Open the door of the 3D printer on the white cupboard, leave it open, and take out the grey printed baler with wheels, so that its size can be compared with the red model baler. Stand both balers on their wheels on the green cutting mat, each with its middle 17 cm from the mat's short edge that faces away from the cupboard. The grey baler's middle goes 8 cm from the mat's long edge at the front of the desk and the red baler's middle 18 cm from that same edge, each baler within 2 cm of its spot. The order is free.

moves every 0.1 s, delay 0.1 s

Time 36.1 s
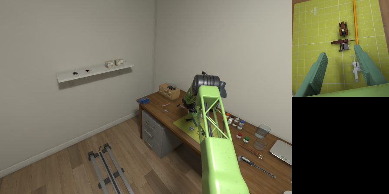C531 R626710463541581458426502432057e584579407

R502501500500509502500
R501500500500505501500
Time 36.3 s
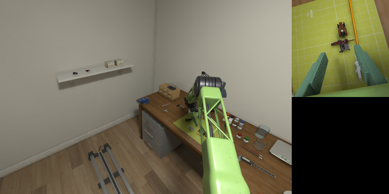C531 R626710463535582454420500440057e587582407

R501500500
hold
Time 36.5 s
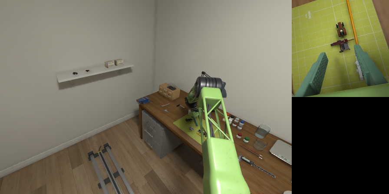C531 R626710464534582454419500441057e588582407

hold
R503507497
R506516494
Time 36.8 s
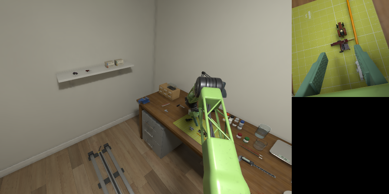C531 R627710463534582454419500441057e588582407

R509525490
R511529487
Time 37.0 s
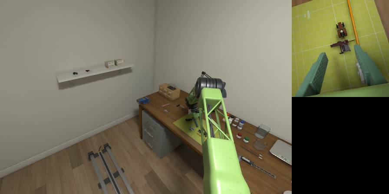C531 R628713462534582454419500441057e589584408

R509525488
R507518491
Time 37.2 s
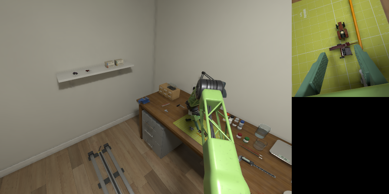C531 R631721459534582454419500441057e592588409

R504509495
R503506497
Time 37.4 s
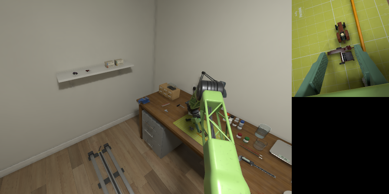C531 R632724457534582454419500441057e593589409

hold
hold
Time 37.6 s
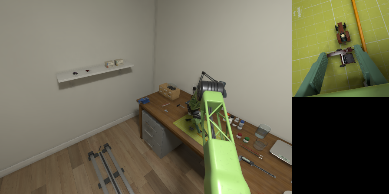C531 R633725457534582454419500441056e593589409

R500501499500500500490
R500501499500500500490
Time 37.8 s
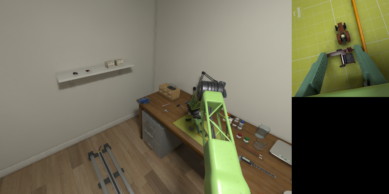C531 R633725457534582454419500441056e593589409

R500501500500500500480
hold
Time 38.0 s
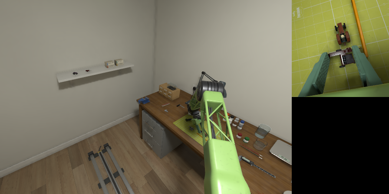C531 R632725456534582454419500441045e593589409

hold
hold
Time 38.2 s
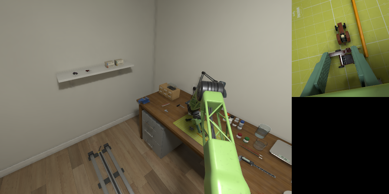C531 R632725456534582454419500441043e593589409

R500496500
R500488501
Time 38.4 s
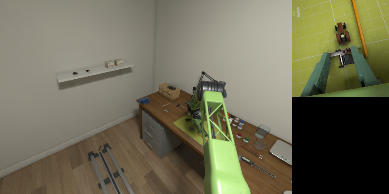C531 R632725456534582454419500441043e593589409

R499482502
R499481502
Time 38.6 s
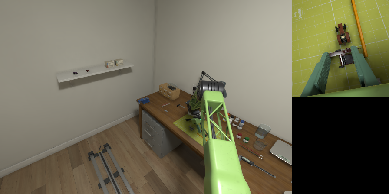C531 R632723456534582454419500441043e593588408

R499486501
hold
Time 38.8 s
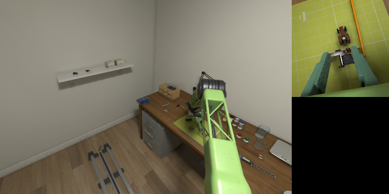C531 R632719457534582454419500441043e592585407

hold
hold
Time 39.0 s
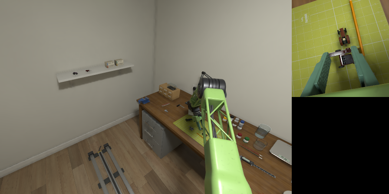C531 R632717457534582454419500441043e592584407

hold
R501500508
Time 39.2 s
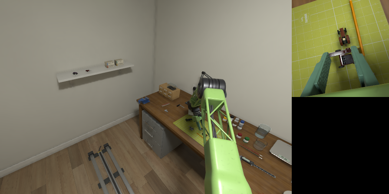C531 R632717457534582454419500441043e592584407

R502501519
R503503531
